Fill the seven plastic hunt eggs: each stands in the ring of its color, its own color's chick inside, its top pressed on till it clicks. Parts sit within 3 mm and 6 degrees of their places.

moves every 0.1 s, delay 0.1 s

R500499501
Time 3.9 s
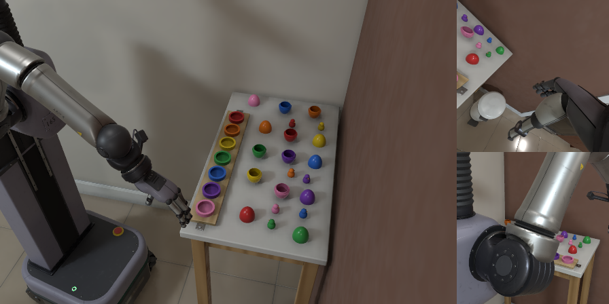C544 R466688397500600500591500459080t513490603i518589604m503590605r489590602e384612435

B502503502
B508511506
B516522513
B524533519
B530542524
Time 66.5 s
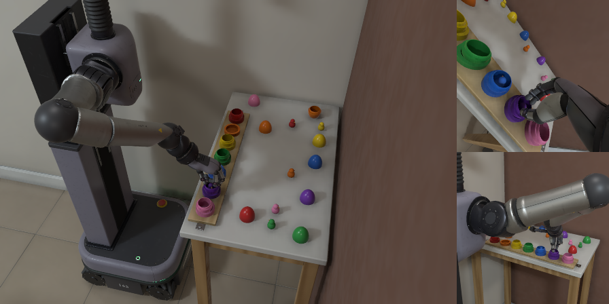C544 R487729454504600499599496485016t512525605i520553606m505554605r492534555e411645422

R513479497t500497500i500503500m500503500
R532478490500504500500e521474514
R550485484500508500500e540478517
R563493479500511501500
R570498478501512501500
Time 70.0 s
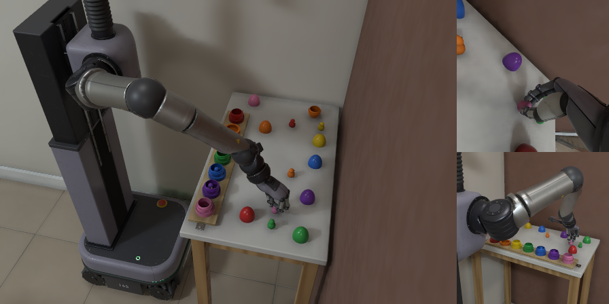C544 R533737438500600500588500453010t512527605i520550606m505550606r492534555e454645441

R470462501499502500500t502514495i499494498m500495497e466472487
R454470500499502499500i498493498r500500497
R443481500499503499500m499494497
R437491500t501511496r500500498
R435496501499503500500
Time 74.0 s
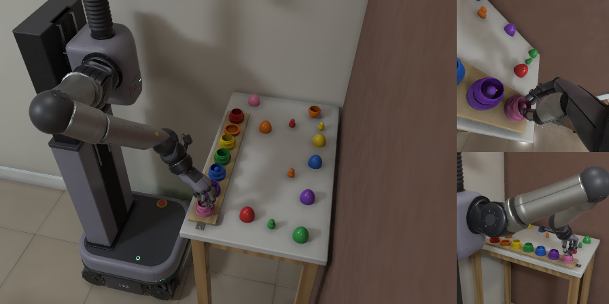C544 R483729438504600496584495445015t512526604i520554606m505554605r492534551e409640423

hold
Rr500500503
hold
R501498501
R505488500
R513479497t501496500i500503500m500503500
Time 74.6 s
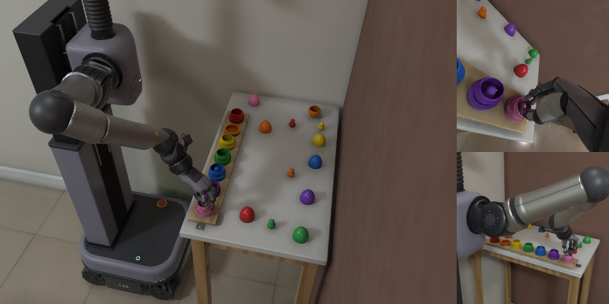C544 R483729438504600496583495445015t512526604i520554606m505554605r492534555e409640423

R531479492
R550486487500500501500
R564494484501500501500t500499500
R571497483502500501500
R573498483502500501500
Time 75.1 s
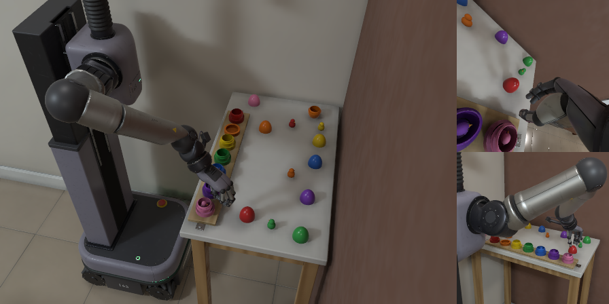C544 R498724433502600497583496445022t513522604i520557606m505556605r492534555e418636427

R572499484
R567503485501499500500
R559508488501499500500
R543514491501500500500
R527517494501500500500
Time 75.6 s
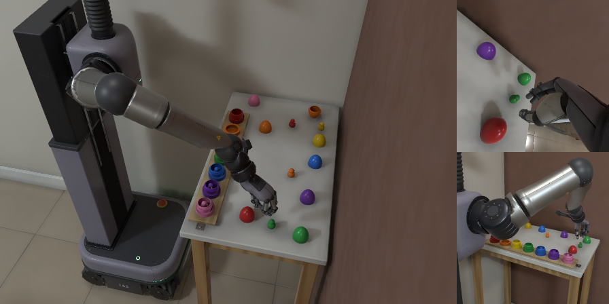C544 R524725427500600499584499445022t513522604i520557606m505556605r492534555e440637435

R513514497501500500500
R505508498
hold
hold
hold
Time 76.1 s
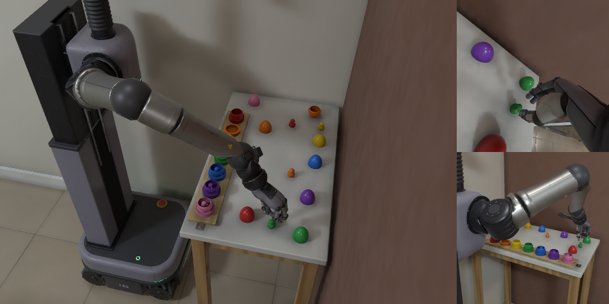C544 R529730425500600500584500445022t513522604i520557606m505556605r492534555e447642437

R500510501
R500519501
R500523501
R500519501t500504500i500495500m500496500
R500512501t500505500i500494500m500495500
Rt500505500i500494500m500495500
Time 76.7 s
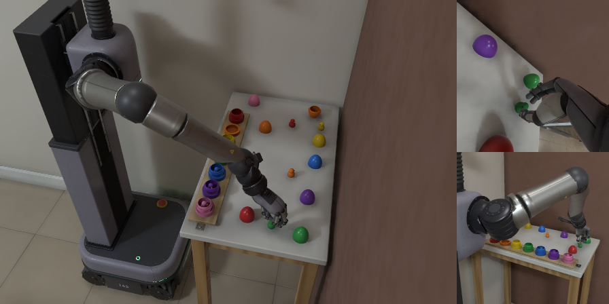C544 R529736425500600500584500445020t513523604i520556606m505556605r492534555e450645437

Rt500504500i500493500m500495500
R499498501t500504500i500494500m500495500
R498486502t500499500i500493500m500499500
R496473505t500504499i500497499m500499499
R489463519500499500500t501510497i499497498m500497498r500500498
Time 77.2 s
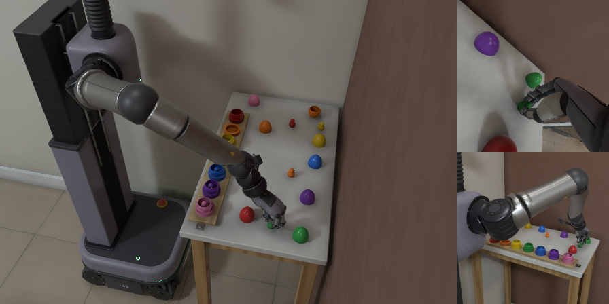C544 R529737425500600500584500445010t513526605i520548607m505550606r492534555e450646437

R480462535499497500500t501513496i499497497m500496498e477469501
R471472551499496500500t501509497i499497498m500497498r500500497e478471502
R466483560499496499500t501509497i499495498m500496498e481476503
R464493565499496499500t501509497m500495498r500500498e487482504
R463497567499495499500t501510497i498494498r500500498
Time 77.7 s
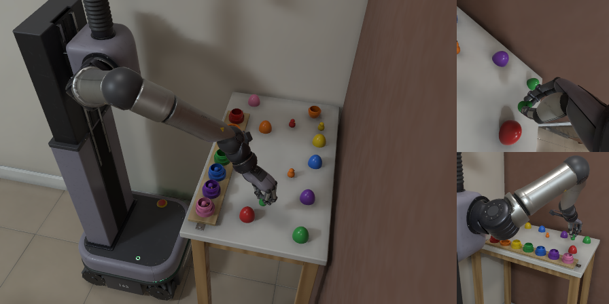C544 R522725438501600499585499448008t513528604i520548606m505550605r492534552e443635438

R463499567499495500500r500500498
R463499567499495500500r500500498
R463499567499495500500i499494498r500500498
R463500566499495499500
R465500561499495499500
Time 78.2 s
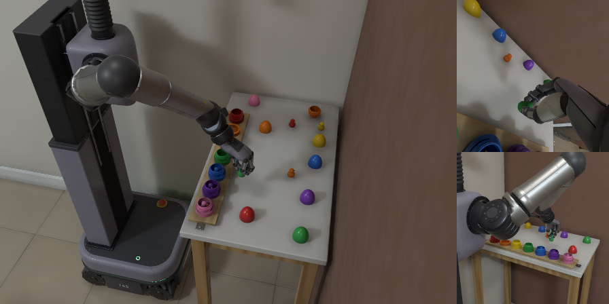C544 R508724464502600498589497454008t513528604i520548606m505550605r492534550e442630442

R469500555r500501499
R475500545500496500500
R481500534500496500500
R488500521500496500500
R493499511r500501499
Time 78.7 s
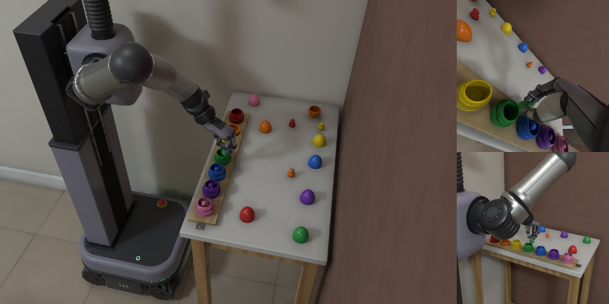C544 R496724485503600497591496459008t513528604i520548606m505550605r492535548e448628449

hold
hold
hold
hold
R500507501500500499500
R500513501
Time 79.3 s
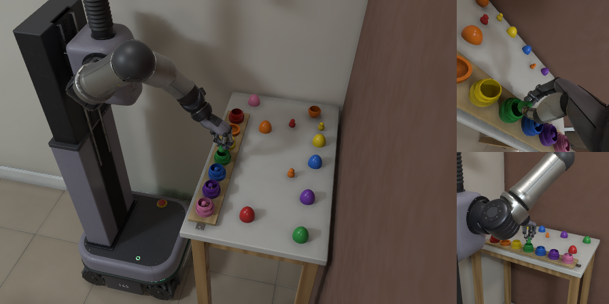C544 R495724487503600497592496461008t513528604i520548606m505550605r492536547e448627450

R500516501500500498500
R501513501t501508498i499495498m500496498
R500508501t500503499i500498499m500499499
R500504501t500499500i500501500m500501500
Rt500498500i500503500m500502500
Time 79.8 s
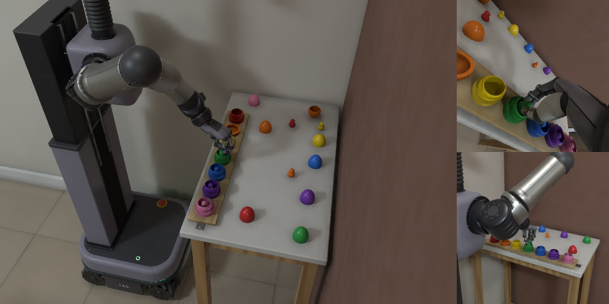C544 R495729487505600497592494461009t513528604i520548605m506550605r492536547e452631451

Rt500498500m500503500
Ri500502500
Ri500502500
Ri500503500r500499503
hold
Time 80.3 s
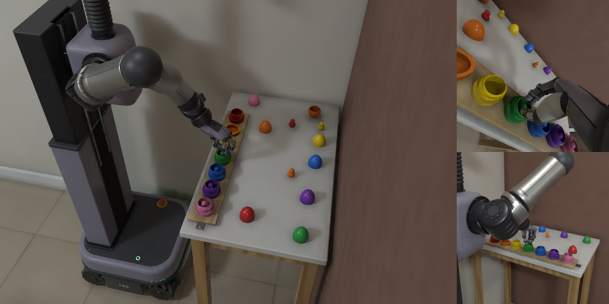C544 R495729487505600497592494461014t513525604i520552605m506554605r492536547e452631451

Rr500499504
Rr500499504
Rr500499504
Rr500499504
R500498501
